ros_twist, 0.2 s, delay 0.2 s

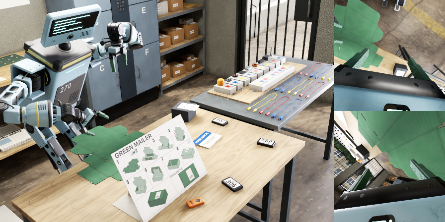R 460 -229 129, 27 72 -64, -53 -45 -72, 110. L 428 61 353, 0 0 -100, 0 100 0, 110. Base. Camera 1557 -1588 1021, -41 80 -44, 90 43 -5

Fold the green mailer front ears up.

right_twist: {linear: {x: 0.038, y: -0.043, z: -0.065}, angular: {x: -0.83, y: -0.28, z: 0.31}}
right_gripper: {position: 0.110}
left_twist: {linear: {x: 0.000, y: 0.000, z: 0.000}, angular: {x: 0.00, y: 0.00, z: 0.00}}
left_gripper: {position: 0.110}
cmd_vel: {linear: {x: 0.000, y: 0.000}, angular: {z: 0.00}}
